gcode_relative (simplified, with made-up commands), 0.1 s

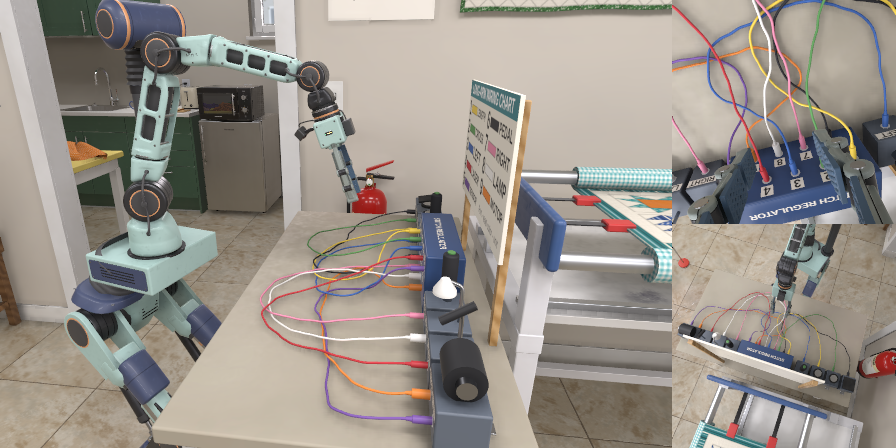R 540 151 244, 31 9 -94, -26 97 0, 60. Base. Camera 918 -838 548, -37 86 -35, 92 39 0

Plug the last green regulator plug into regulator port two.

G91 G1 X-6.7 Y-5.0 Z5.0 A-0.1 B0.9 C0.0 S60.0
